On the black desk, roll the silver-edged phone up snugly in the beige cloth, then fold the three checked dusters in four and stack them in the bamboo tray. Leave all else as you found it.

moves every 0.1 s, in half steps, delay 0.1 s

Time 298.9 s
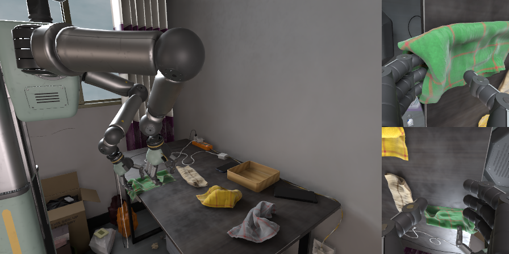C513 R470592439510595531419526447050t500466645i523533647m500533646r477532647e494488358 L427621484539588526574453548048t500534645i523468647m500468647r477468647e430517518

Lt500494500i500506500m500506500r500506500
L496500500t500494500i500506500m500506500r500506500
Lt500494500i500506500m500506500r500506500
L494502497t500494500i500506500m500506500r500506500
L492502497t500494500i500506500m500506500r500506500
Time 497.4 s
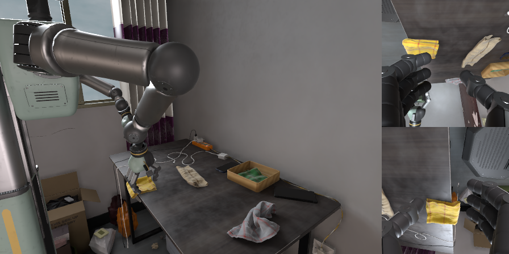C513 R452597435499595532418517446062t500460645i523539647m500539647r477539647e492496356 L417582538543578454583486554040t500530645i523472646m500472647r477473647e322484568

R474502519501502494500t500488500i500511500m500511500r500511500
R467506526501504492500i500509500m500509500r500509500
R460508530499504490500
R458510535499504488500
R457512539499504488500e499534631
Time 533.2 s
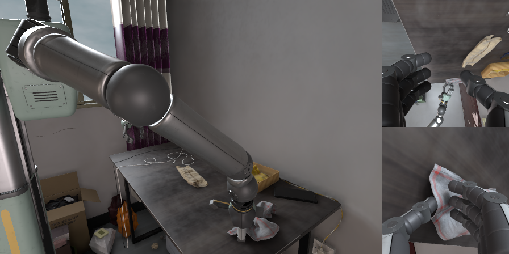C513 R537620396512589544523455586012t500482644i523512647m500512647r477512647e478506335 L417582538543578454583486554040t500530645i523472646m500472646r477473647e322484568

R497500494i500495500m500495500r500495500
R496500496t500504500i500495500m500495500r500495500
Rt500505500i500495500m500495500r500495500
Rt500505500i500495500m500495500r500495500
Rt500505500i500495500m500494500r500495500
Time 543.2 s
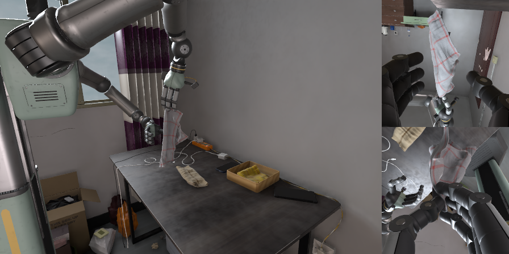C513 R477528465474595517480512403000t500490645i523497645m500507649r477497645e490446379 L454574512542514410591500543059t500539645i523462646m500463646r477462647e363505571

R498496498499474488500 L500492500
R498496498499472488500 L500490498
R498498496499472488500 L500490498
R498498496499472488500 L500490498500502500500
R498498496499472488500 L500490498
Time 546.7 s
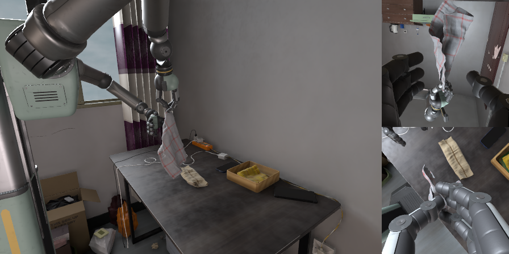C513 R477528464503591542600499495000t500490645i523497645m500507649r477497645e485440364 L456563512534514407594500534059t500539645i523462646m500463646r477462647e365499572

hold
hold
hold
hold
hold
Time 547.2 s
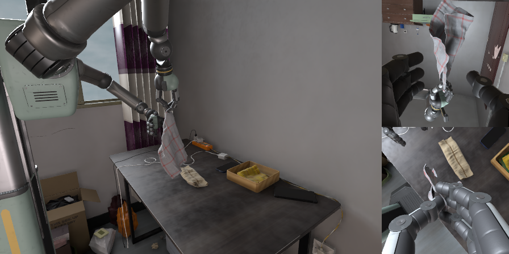C513 R477528464503591542600499495000t500490645i523497645m500507649r477497645e485440364 L456563512534514407594500534059t500539645i523462646m500463646r477462647e365499572

hold
hold
hold
hold
hold
hold
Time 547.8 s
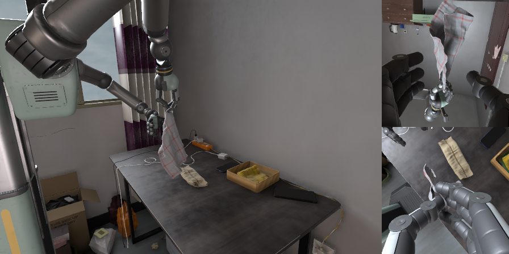C513 R477528464503591542600499495000t500490645i523496645m500507649r477497645e485440364 L456563512534514407594500534059t500539645i523462646m500463646r477462647e365499572

hold
L501492494502500502500t500499500i500501500m500501500r500501500
L503486490504502502500t500496500i500504500m500504500r500504500
L504480484506502501500t500498500i500501500m500501500r500501500
L506474479508502503500t500494500i500503500m500503500r500503500
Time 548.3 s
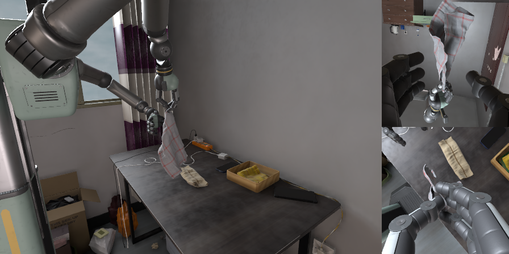C513 R477528464503591542600499495000t500490645i523496645m500507649r477497645e485440364 L457561511533516407594500534055t500537645i523464646m500465646r477464647e366497573

L509468475512504503500t500498500i500502500m500502500r500502500
L512466467514506504500t500498500i500501500m500501500
L514470461515506506500t500495500i500503500m500503500r500504500
L515474457517504506500t500499500r500502500
L515482453519504506500t500497500i500502500m500502500
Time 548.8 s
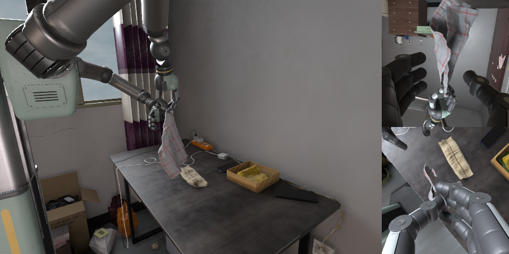C513 R477528464503591542600499495000t500490645i523496645m500507649r477497645e485440364 L461553502529529409595500530048t500533645i523466647m500467647r477468647e369489573

L513490453518506504500t500501500i500502500
L511500453514506504500i500501500e545484493
L511512457512504503500t500501500e545490491
L508514463510504503500
L503514470506502501500
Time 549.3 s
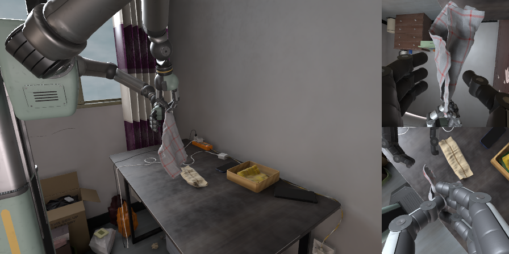C513 R477528464503591542600499495000t500490645i523496645m500507649r477497645e485439364 L464555491523542412597501525048t500534645i523468647m500468647r477468647e379486572

L502512478504502500500
L500508486504502500500
L499504492
hold
hold
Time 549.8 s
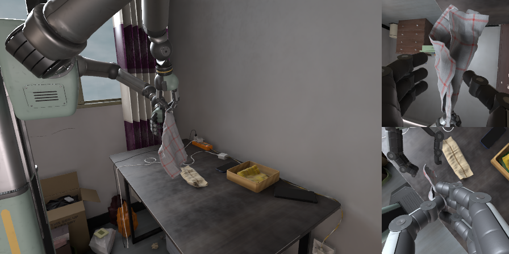C513 R477528464503591542600499495000t500490645i523496645m500507649r477497645e485439364 L465557487522544413597500524048t500534645i523468647m500468647r477468647e382486571

hold
hold
hold
L498498502
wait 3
L501500494
L501504488500502500500
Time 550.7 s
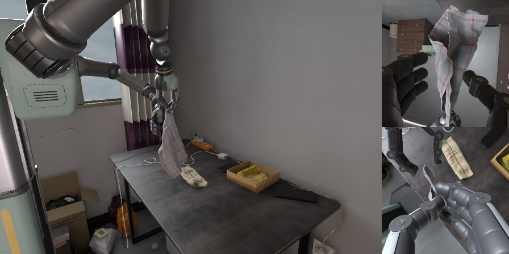C513 R477528464503591542600499495000t500490645i523497645m500507649r477497645e485439364 L465557487522544413597500524048t500534645i523468647m500468647r477468647e382486571

L502506484500504500500
L504508482500504500500t500498500i500502500m500502500r500502500
L506508479500506500500t500495500i500505500m500505500r500505500
L507508477500506500500r500505500
L504508478500504500500t500495500i500505500m500505500r500505500
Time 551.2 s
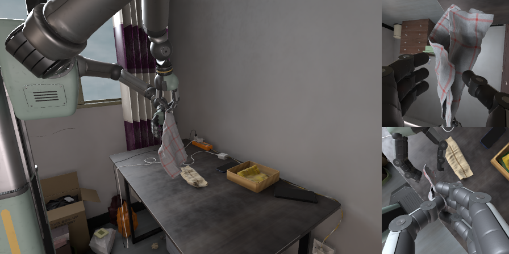C513 R477528464503591542600499495000t500490645i523497645m500507649r477497645e485439364 L467560483517544412598500520042t500531645i523471647m500471647r477471647e388488569

L504508480500504500500t500495500i500505500m500505500r500505500
L504506484500504498500t500495500i500505500m500505500r500505500
L504506486500504498500t500495500i500505500m500505500r500505500
Lt500495500i500505500m500505500r500505500
Lt500495500i500505500m500505500r500505500
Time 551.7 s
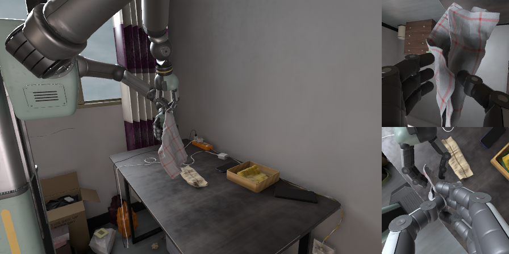C513 R477528464503591542600499495000t500490645i523496645m500507649r477497645e485439364 L468562479515544411599500516028t500524645i523478647m500478647r477478647e392489567

Lt500495500i500505500m500505500r500505500
Lt500495500i500505500m500505500r500505500
Lt500495500i500505500m500505500r500505500
Lt500495500i500505500m500505500r500505500
Lt500495500i500505500m500505500r500505500
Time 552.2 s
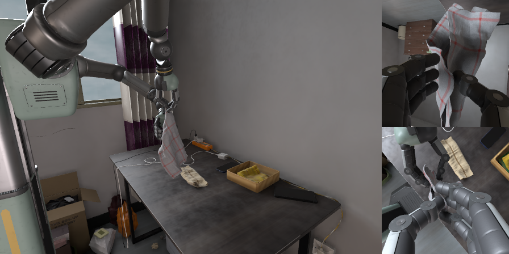C513 R477528464503591542600499495000t500490645i523497645m500507649r477497645e485439364 L468562479515544411599500516015t500517645i523485647m500485647r477485647e392489567

Lt500495500i500505500m500505500r500505500
Lt500495500i500505500m500505500r500505500
Lt500495500i500505500m500505500r500506500
Lt500495500i500505500m500505500r500506500
Lt500495500i500505500m500505500r500506500
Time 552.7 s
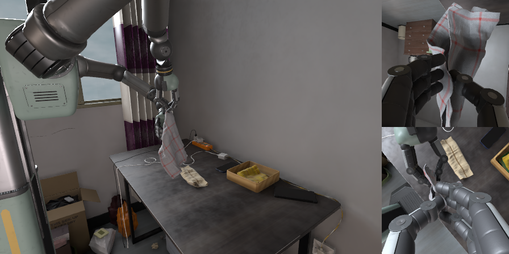C513 R477528464503591542600499495000t500490645i523496645m500507649r477497645e485439364 L468562479515544411599500516001t500511645i523492647m500492647r477492647e392489567

Lt500495500i500505500m500505500r500506500
Lt500495500i500505500m500506500r500506500
Lt500494500i500505500m500507499
Lt500496498i500502499m500505498r500502499
Lt500491496i500503498m500508497r500504498
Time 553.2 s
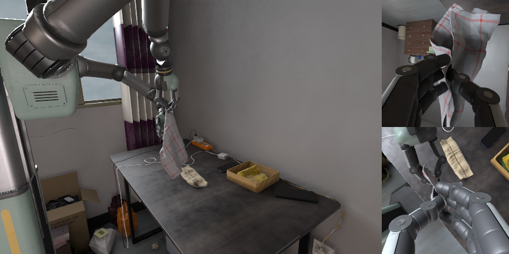C513 R477528464503591542600499495000t500490645i523496645m500507649r477497645e485439364 L468562479515544411599500516000t500510647i523498647m500493649r477499647e392489567

Lt500487494i500505498m500510496r500505498
Lt500486494m500511496r500505498
hold
Li500502499
hold
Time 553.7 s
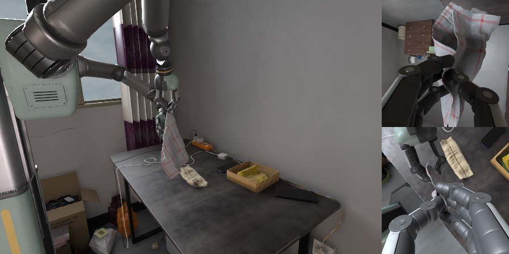C513 R477528464503591542600499495000t500490645i523496645m500507649r477497645e485439364 L468562479515544411599500516000t500508646i523503645m500491649r477504645e392489567

hold
hold
hold
hold
hold
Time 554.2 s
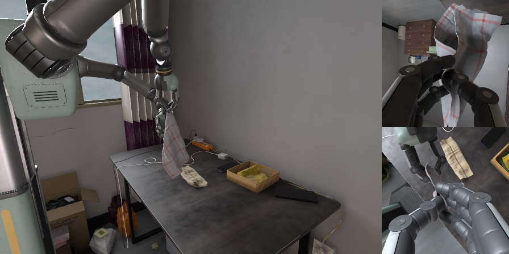C513 R477528464503591542600499495000t500490645i523496645m500507649r477497645e485439364 L468562479515544411599500516000t500508646i523504644m500491649r477504645e392489567

hold
hold
hold
hold
hold
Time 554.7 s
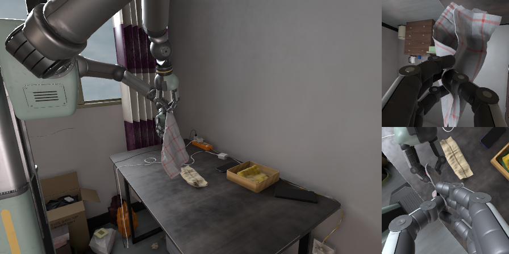C513 R477528464503591542600499495000t500490645i523497645m500507649r477497645e485439364 L468562479515544411599500516000t500508646i523504644m500491649r477504645e392489567

hold
hold
hold
hold
hold
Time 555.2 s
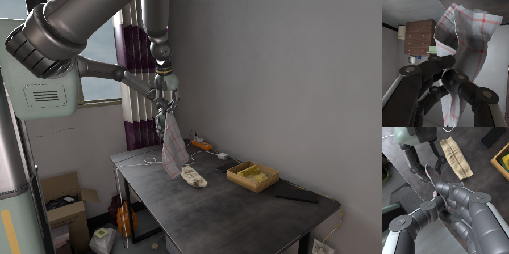C513 R477528464503591542600499495000t500490645i523497645m500507649r477497645e485439364 L468562479515544411599500516000t500508646i523504644m500491649r477504645e392489567

R498500498500504500500t500510496i500499500m500488495r500499499 L498498500500498500500
R498500498500508500500 L496498502502498500500
R496500498500510502500 L496496504502498500500
R496502496498512502500t500510496r500499500 L496496504502496500500
R498502496498516500500 L494496503504494500500
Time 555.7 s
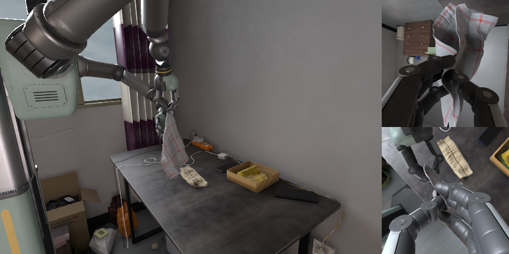C513 R477528464505591541599500487000t500491645i523496645m500507649r477496644e485439364 L468562480517545412598500519000t500508646i523504644m500491649r477505645e390489567

R498502496498518500500 L493496505504494498500
R498504496498520502500 L495496507504494498500
R498504496498522502500 L495496507506494499500
R498504496498526502500 L493496507506492501500
R498506496498528500500 L493496507506490501500
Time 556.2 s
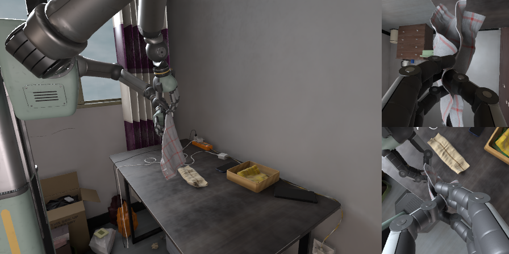C513 R478530463512592537595501467000t500491645i523496645m500507649r477495644e485438368 L467561482522549416597499525000t500508646i523504644m500491649r477505645e386487569

R496508496496530502500 L493494507506490499500
R496506496496532502500 L491494507506492499500
R498506496496532502500e496484536 L491494507508492499500
R498508496496532502500 L493494507508490499500
R498506496498532502500 L493494507506490499500
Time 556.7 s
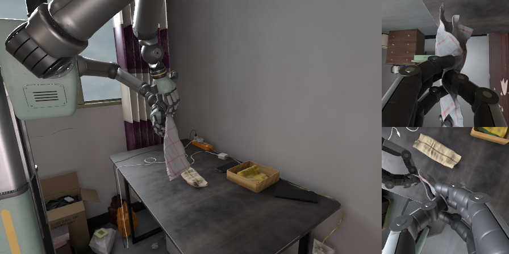C513 R478532462520594529581501441000t500491645i523496645m500507649r477495644e484434377 L465560484530554421594496533000t500508646i523504644m500491649r477505645e381485571

R498506496498532504500 L493496507508492501500
R498508498497530506500 L493496507510494501500
R498508496499530506500 L493494505510496501500e500484502
R498508496499530506500 L495494506510496503500
R498508496499530508500 L494494503510496503500
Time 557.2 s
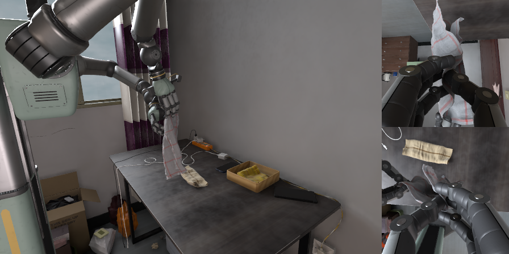C513 R478535461523595521560503420000t500491645i523496645m500507649r477495644e484434384 L464559487534561428592494538000t500508646i523504644m500491649r477505645e378482572

R498508498499532508500 L494494503510496501500
R498508498499530508500e500500518 L493494505510496503500
R498508498499530508500 L495494506510494503500
R500508498501530506500 L494494503510496501500
R500508496501532508500 L494494503510496501500
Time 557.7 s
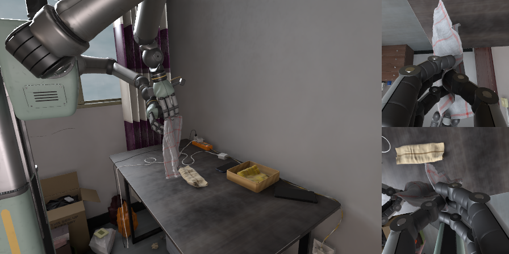C513 R478537461521597514534507406000t500491645i523496645m500508649r477495644e484435389 L462558489535568435591492541000t500508646i523504644m500491649r477505645e377478572

R498508496499530508500 L496494504510496503500
R498508498499530508500 L494492501510496503500
R498510498499530508500 L494494503510496501500
R498510496499530508500 L496494504510496501500
R500508498501532506500 L494494501510496503500
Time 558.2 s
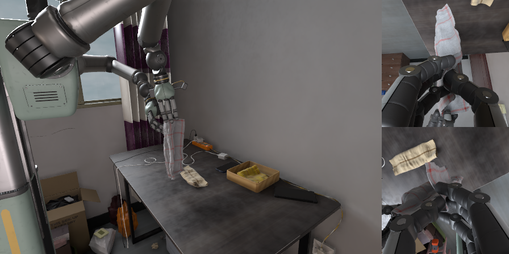C513 R478540461516598508505507400000t500491645i523496645m500508649r477495644e486438392 L461557491536574443589490544000t500508646i523504644m500491649r477505645e378475572

R500510498501532506500 L496492500510494503500
R500510496503530508500 L496494500513494506500
R500510496507530509500 L496494500515496508500
R500510496509530509500e510514483 L496492500517496508500e530468485
R500510496509528509500 L496492500517494508500e532466485
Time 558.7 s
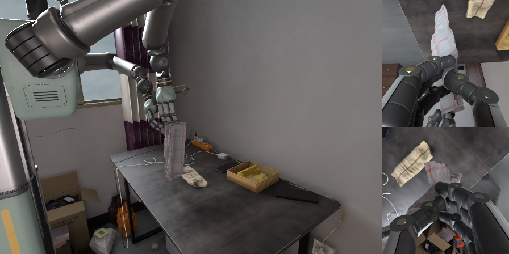C513 R478543461511599508475511404000t500491645i523496645m500508649r477495644e488442390 L460556492534582454588490547000t500508646i523504644m500491649r477505645e382470570

R502510496507530507500 L496492500517494508500
R500512496507530507500 L496494498517494508500
R500512498509528509500 L496492500517494508500
R500510498509528509500 L496492500515494508500
R502510496507530507500 L496494498515494508500
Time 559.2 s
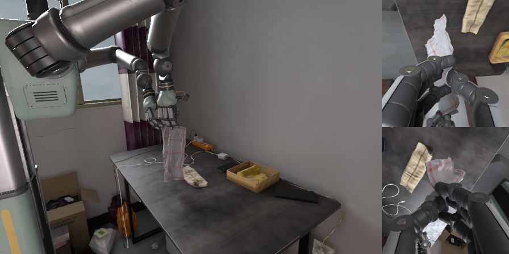C513 R479547460505599514446515417000t500491645i523496645m500508649r477495644e491447385 L460554492530591471585489551000t500507646i523504644m500491649r477505645e391462565

R500512498507530507500 L496494498517494508500
R500512498507528509500 L496494498515496508500
R500510498507524507500 L496492498513496508500
R500508498507522507500 L496494500513496506500
R500508498505520507500 L496494500511496505500
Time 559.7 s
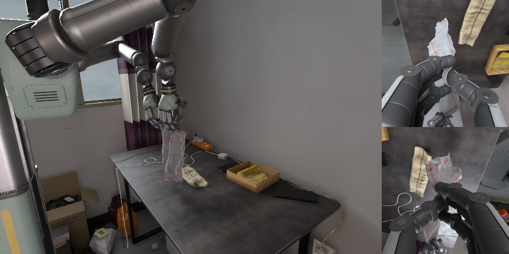C513 R480550460502598519427515433000t500491645i523496645m500508649r477495644e493452380 L459553493524596485584487553000t500507646i523504644m500491649r477505645e400455559

R500508500504518504500 L496494500509496505500
R500506500504516502500e500502498 L498496498509496505500
R498504500504514502500 L498498498508498503500
R498502498504510502500 L496496500506498503500
R498502500504508502500 L496496500504498502500
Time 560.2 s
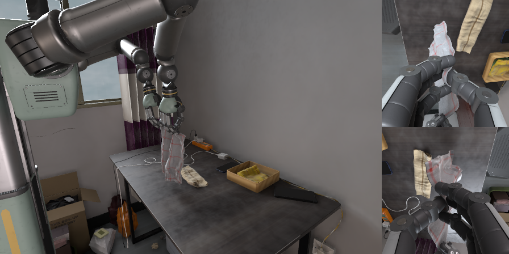C513 R480552460502598522419514443000t500491645i523496645m500508649r477495644e493454378 L459552493521597491583487554000t500507646i523504644m500491649r477505645e405452554

hold
R498500500500502500500 L498498500502500500500
hold
hold
hold
hold
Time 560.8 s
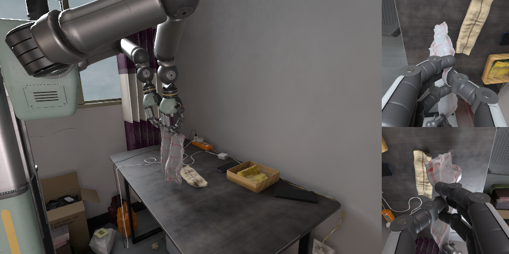C513 R480552460502597522418514445000t500491645i523496645m500508649r477495644e493454378 L459552493521598493583486554000t500507646i523504644m500491649r477505645e406452553

R498498500
R498498502
hold
R496498500
hold
hold
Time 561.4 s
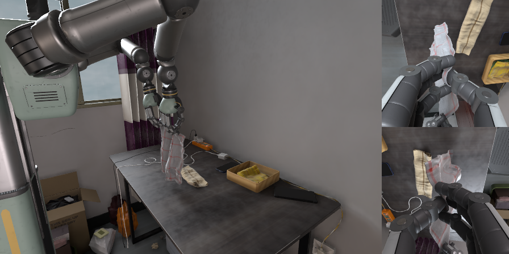C513 R480552461502597522418514445000t500491645i523496645m500508649r477495644e493454378 L459552493521598493583486554000t500507646i523504644m500491649r477505645e406452553

hold
hold
hold
hold
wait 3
R500498496496502498500t500508496m500488495r500501500
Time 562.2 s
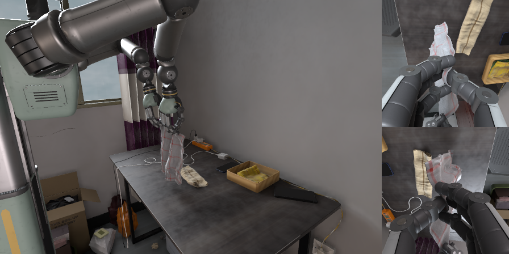C513 R480552461502597522418514445000t500491645i523496645m500508649r477495644e493454378 L459552493521598493583486554000t500507646i523504644m500491649r477505645e406452553

R503498492493502495500t500507497i500501500
R505498491491502495500t500506498i500502501m500489496r500502501
R505498489491502493500t500505498m500490496r500502501
R506498487491502493500t500504498r500502501
R506498485489502493500
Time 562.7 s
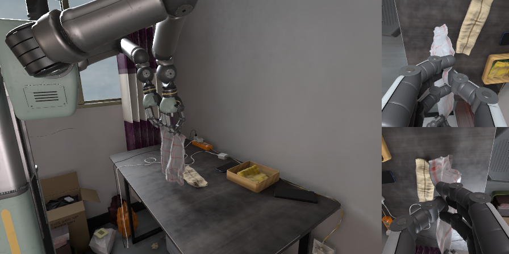C513 R482552458507599514417514445000t500491645i523497645m500508650r477497645e493452382 L459552493521598493583486554000t500507646i523504644m500491649r477505645e406452553

R506498485489502493500i500501500
R506500487491502495500
R506500487494502497500
R506498487t500504498
R506498487
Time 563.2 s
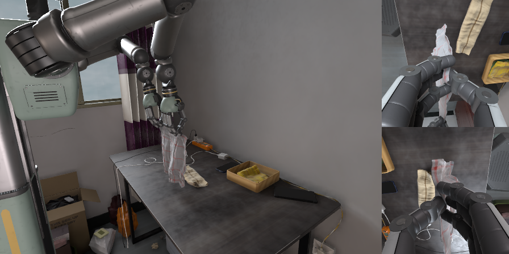C513 R484552455511599508417514446000t500490645i523498645m500507649r477499646e492450384 L459552493521598493583486554000t500507646i523504644m500491649r477504645e406452553

R506500487r500499500 L496500500
R505500489m500492497r500499500
R503498488
R501498492
hold
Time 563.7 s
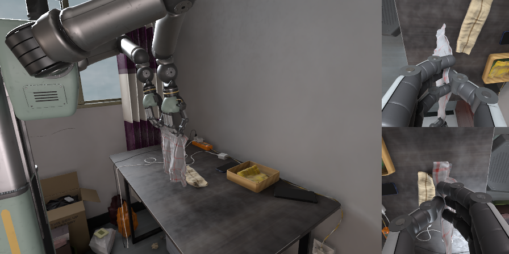C513 R485552453511599508417514446000t500490645i523498645m500506649r477500647e492450382 L459552492521598492583486554000t500507646i523504644m500491649r477503645e406452553

hold
hold
hold
hold
hold
